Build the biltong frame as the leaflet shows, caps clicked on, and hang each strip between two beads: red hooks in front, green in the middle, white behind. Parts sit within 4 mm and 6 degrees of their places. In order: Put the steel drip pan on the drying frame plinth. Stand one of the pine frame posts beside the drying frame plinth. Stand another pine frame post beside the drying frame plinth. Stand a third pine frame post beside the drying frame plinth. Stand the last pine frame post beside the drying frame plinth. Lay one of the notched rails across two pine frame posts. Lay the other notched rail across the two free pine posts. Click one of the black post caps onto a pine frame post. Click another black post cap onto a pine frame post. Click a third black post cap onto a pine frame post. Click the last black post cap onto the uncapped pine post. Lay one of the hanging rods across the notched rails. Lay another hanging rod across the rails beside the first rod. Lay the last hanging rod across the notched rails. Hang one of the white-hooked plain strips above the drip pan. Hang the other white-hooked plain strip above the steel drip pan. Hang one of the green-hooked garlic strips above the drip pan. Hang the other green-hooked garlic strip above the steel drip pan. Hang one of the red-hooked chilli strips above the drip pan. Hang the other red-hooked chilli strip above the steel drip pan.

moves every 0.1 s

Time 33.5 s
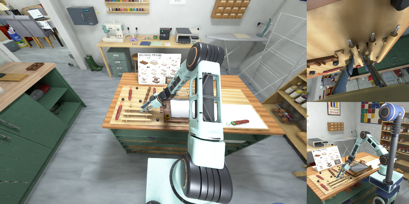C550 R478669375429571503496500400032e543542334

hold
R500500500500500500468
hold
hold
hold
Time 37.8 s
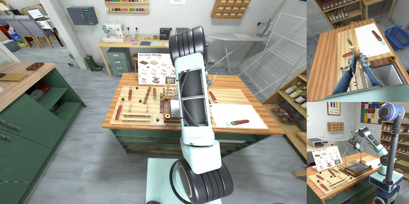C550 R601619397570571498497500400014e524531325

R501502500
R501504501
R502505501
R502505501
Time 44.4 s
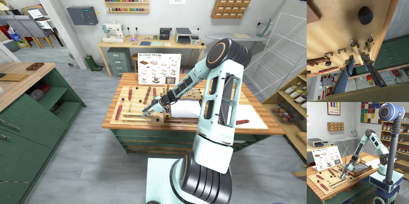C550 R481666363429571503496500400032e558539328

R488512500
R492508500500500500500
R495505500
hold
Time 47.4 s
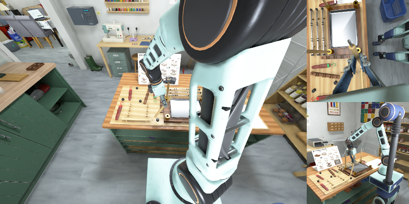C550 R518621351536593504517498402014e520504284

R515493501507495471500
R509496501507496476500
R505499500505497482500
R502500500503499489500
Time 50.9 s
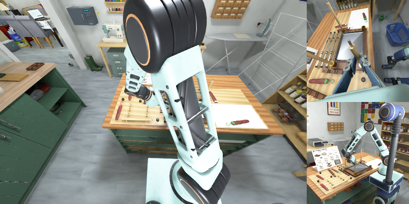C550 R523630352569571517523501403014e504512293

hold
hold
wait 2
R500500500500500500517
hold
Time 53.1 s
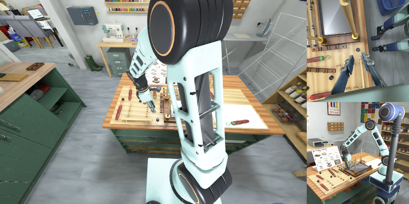C550 R496638352523597498509495401031e512511297

R458535505493509529500
R461535505492509529500
R465532504493509528500
R473527502494508524500
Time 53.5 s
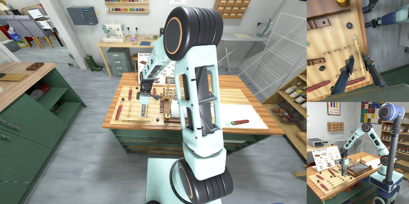C550 R479653354481597486500485401031e521520313

R481521500495506519500
R488514500497504513500
R494508499498502508500
R497503498499501504500
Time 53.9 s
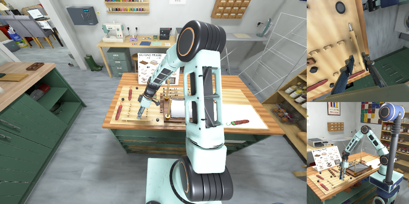C550 R473660354462591482497479402031e531527322

hold
hold
hold
hold
R499503499
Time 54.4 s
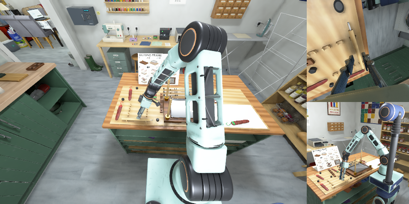C550 R473660354460590482497479402031e531527323

R497506498
R494510498e500507506
R492513497
R493514497
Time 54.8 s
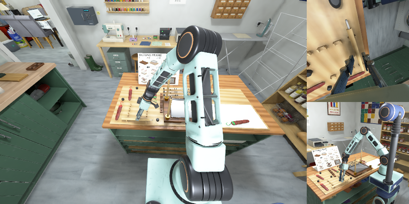C550 R470664353460590482497479402031e531530325

R494513497
R496509498
R498505499
hold
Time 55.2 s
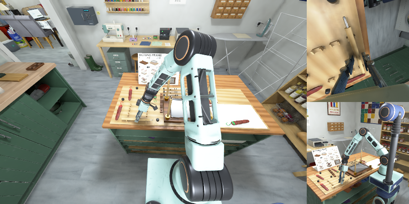C550 R469668352460590482497479402032e529533327

hold
R500500500500500500468
hold
hold
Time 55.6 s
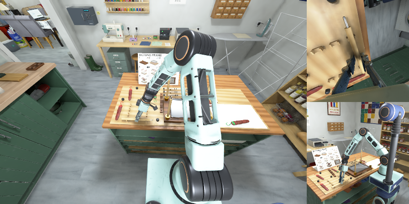C550 R469668352460590482497479402017e529533327

hold
hold
hold
hold
hold
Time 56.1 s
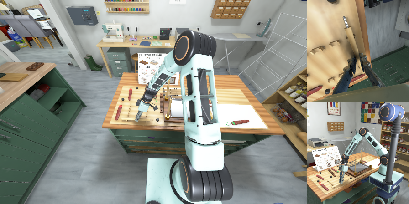C550 R469668352460590482497479402014e529533327

R500496500
R501492500
R503485499
R506478497500499499500
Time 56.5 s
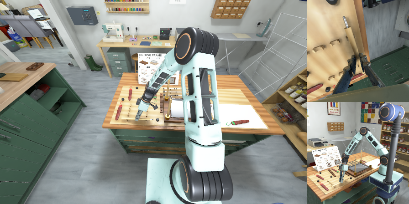C550 R469664352460590482497479402014e530530325

R513471494501498498500
R522466491501497497500
R533464487501496495500
R541464485502496492500
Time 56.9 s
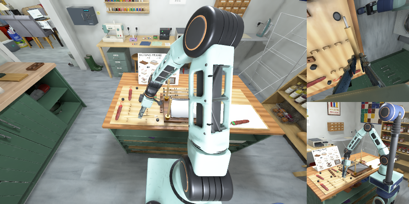C550 R479650348465592483500482402014e532518312

R546466483502496490500
R549469483502496488500
R552472485501498486500
R555474486501500484500
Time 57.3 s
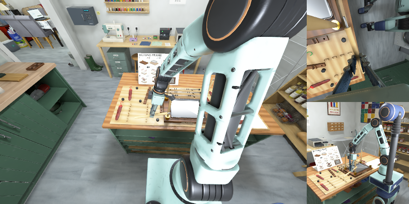C550 R500636341482597486501486401014e533506292

R557476488501503481500
R558479491500505479500
R560482495499508477500
R561485498498511475500
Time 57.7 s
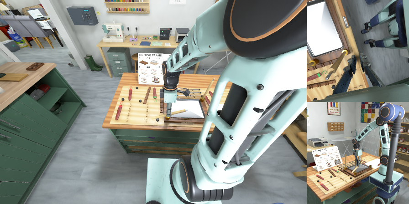C550 R526627337509599487490488401014e533502280

R562489502496514474500
R562493506495515473500e500509530
R563496510493515472500
R562499512492516473500
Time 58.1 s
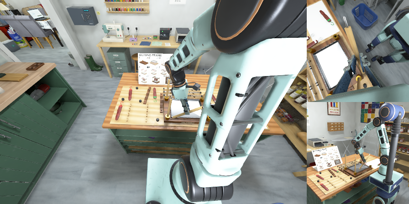C550 R553623339542587474464490407014e532505291

R560502514492515474500
R561504516491514474500
R560506517490512476500
R557507518489511479500
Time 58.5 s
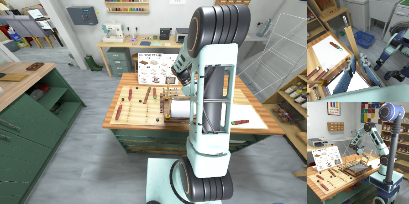C550 R579624346561563452442495419014e532520315

R552507517490509482500
R544507514492507485500e511545537
R531506509495504489500
R519504506496501493500
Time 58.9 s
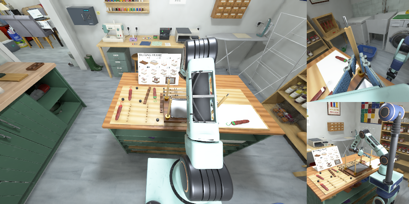C550 R598627351566542437431499428014e536539332

R509502504498500497500
hold
hold
hold
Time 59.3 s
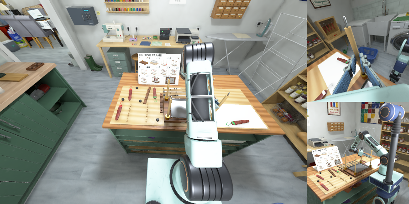C550 R600627353567539436431500428014e536542334

hold
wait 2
R500501500
R500502500
R501503500
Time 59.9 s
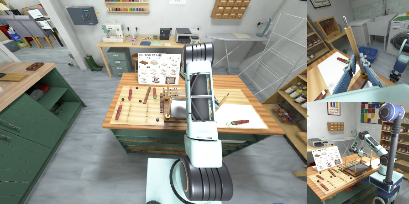C550 R600628353567539436431500428014e536542334

R501505500
R501506499
R500505500
R500505500
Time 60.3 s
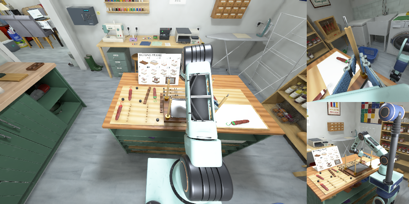C550 R600630353567539436431500428014e537543335

R500506500
R500506500
R500505500
R500505500
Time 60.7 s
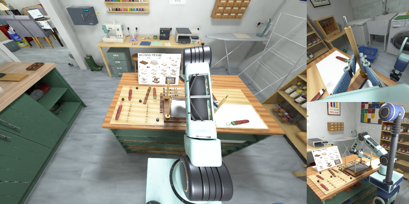C550 R601633352567539436431500428014e537545336

R500505500
R500505500
R500505500
R500506500
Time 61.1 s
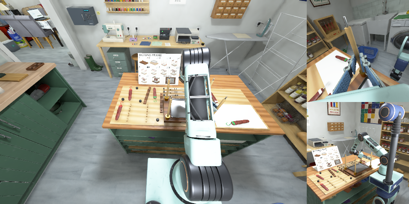C550 R600635353567539436431500428014e537546336

R500506500
R500505500
R500505500
R500505500
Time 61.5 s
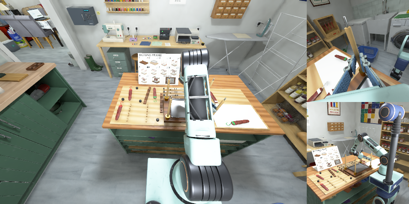C550 R600638352567539436431500428014e537548337

R500505500
R500505500
R500504500
R500500500
hold
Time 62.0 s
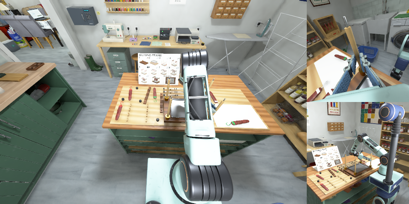C550 R601639353567539436431500428014e536549338

hold
hold
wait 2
R500500500500500500517
hold
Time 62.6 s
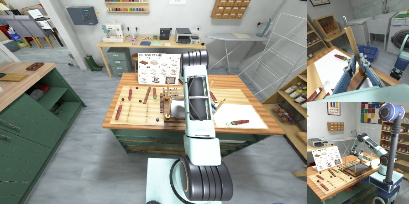C550 R600639352567539436431500428018e536549338

hold
hold
hold
R499499502
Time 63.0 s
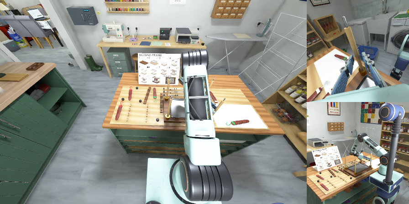C550 R600639353567539436431500428032e536549338

R496498504
R491495508
R487493512502499502500
R481492513505498505500
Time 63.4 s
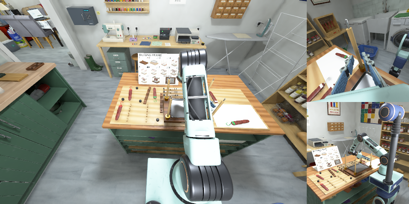C550 R596636357566542438432500427032e535548337

R475492512509496509500
R467493508512494513500
R458495504514493517503
R449497503514492517500
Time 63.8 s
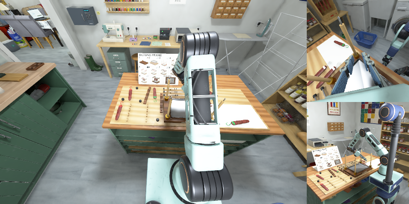C550 R580634360560566455439500420034e532533328

R443499503513492516500e495464467
R440503506511492514500e494474473
R440505509510492512500e491483481
R440508513508492511500e490491488
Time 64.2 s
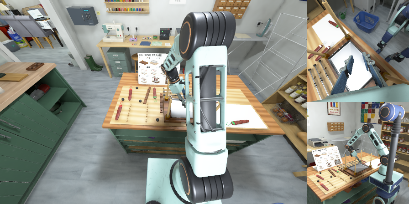C550 R553635363550583475450504413035e528521315

R443511518507491511500e491497495
R446515525507490511500e492502501
R450517530507488511500
R454521535506486512500
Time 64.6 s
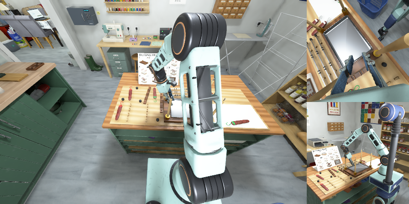C550 R529641374539592491465506406035e524521315

R459524540504485512500
R468526542502484511500
R476527541500484510500
R484525533499486509500
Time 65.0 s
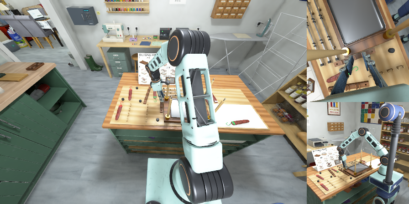C550 R515652391526597499487503401035e524531325

R491522524498490506500
R497516516498493504500
R500510508
R501505503
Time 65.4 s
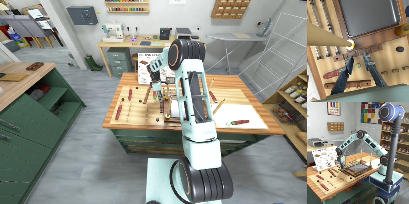C550 R514658397521598499495500400035e526539331

R500502500501499500500
hold
hold
hold
R502502501500500500497
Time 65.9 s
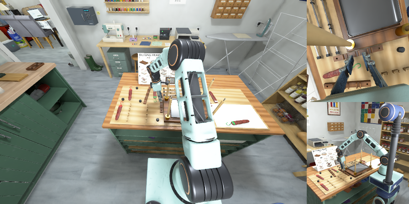C550 R514659397521598500496500400035e526539331

R503505501500500500495
R504510502
R504514502500501500500e505509506
R504514501e505509506
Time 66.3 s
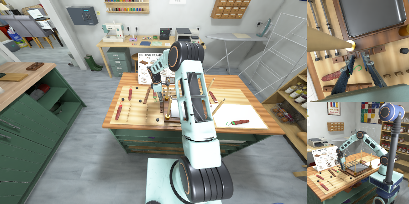C550 R515663398521598499496500400030e527541333

R503512500e502506504
R502508499e500504503
R501505500e500502501
Re500501501
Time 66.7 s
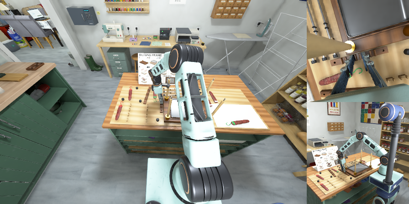C550 R516667397521598499495500400030e527543334

hold
hold
R500500500500500500470
hold
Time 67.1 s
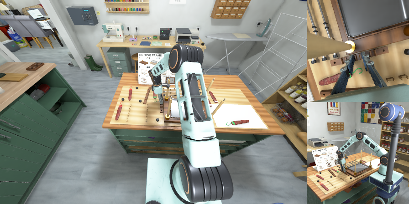C550 R516667398521598499495500400028e527544334

hold
hold
hold
hold
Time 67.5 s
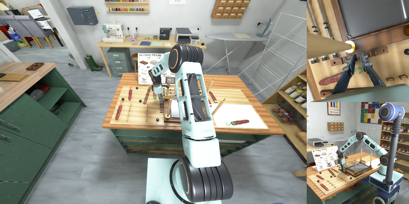C550 R516667398521598499495500400021e527544335

hold
hold
R500497500
R500492500
R499483499
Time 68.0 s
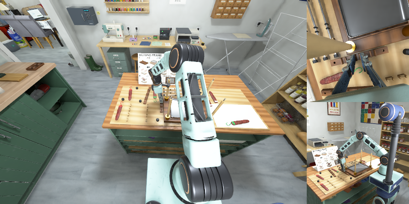C550 R516665397521598499495500400021e527543334

R497473499
R494461497499500498500
R492452495499500497500
R491446493499500496500
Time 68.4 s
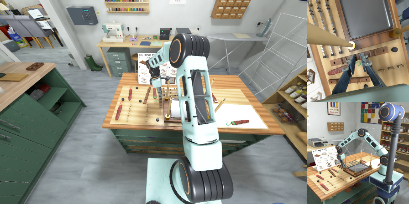C550 R513647396524597499496500400021e526534328

R491443489499500496500
R493442486499500496500
R496443483499500496500e500476475
R501444481499500497500e504476474
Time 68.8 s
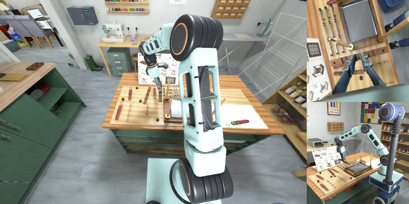C550 R511621389529596499496500400021e524523317

R506447480499500498500e506476472
R512451480499500500500
R518458480499500502500
R524468482499500503500
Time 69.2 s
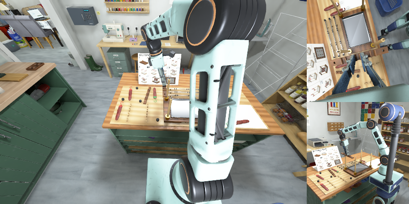C550 R517601380528596499497500400021e528512304

R526477485500500504500
R525487489500500504500
R522494493500500504500
R516499497
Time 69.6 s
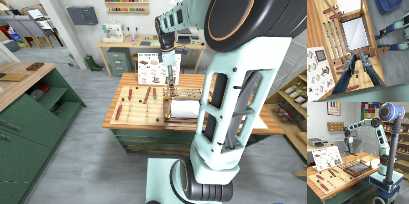C550 R527596376522598500497500400021e533507294

R511500499499500501500
hold
hold
R500500500
hold
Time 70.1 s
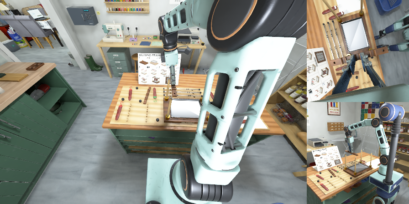C550 R529596376521598499497500400021e534507294

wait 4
R499501500
R497502500
R495503501
R495503501
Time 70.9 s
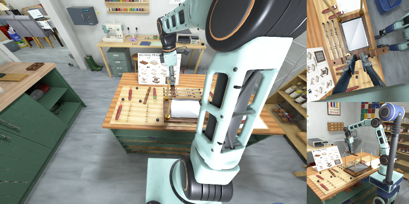C550 R528597376521598499497499400021e534507294

R495503501
R496503501500500501500
R496503501
R498504500
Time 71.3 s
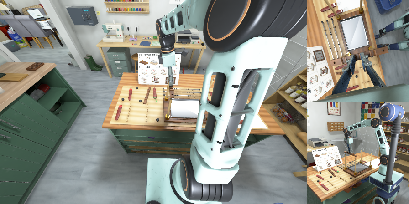C550 R526598376520598499497499400021e534507295

R499505500
R500505500
R500505500
R500506500
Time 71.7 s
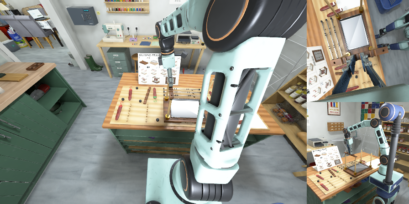C550 R526601377520598499497499400021e534508296

R500506500
R500505500
R500505499
R500505499
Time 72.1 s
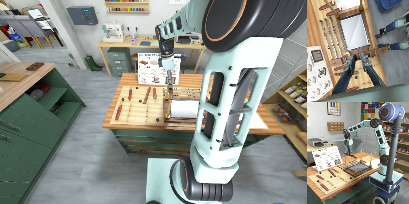C550 R526603376521598499497499400021e534508297

R500505500
R500505501
R500504500
R500503500
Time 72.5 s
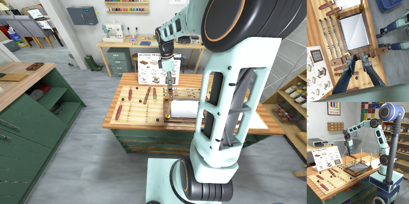C550 R526605377521598499497500400021e534508297

hold
hold
R500500500500500500500
R500500500
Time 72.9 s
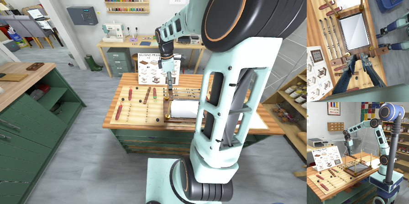C550 R526605377521598500497500400021e534508297

hold
hold
hold
R500500500500500500514
R500500500500500500512
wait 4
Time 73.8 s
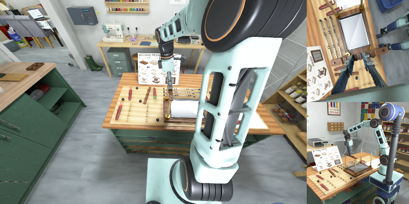C550 R526605377521598500497500400033e534508297

hold
R499497500
R497494501
R491492505500500502500
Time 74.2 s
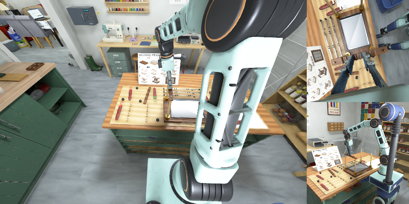C550 R525604377521598500497500400033e533508297

R484493511500500504500
R476497519500499506500
R469504526500499508500
R465516531501501508500
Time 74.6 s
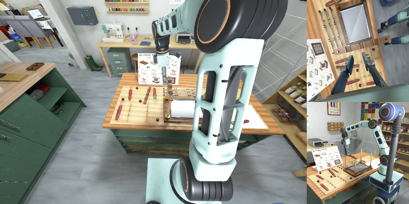C550 R515602384512599500498500400033e532512304

R464527534501502508500
R466534533501503507500
R470539532501504505500
R474543531501505503500
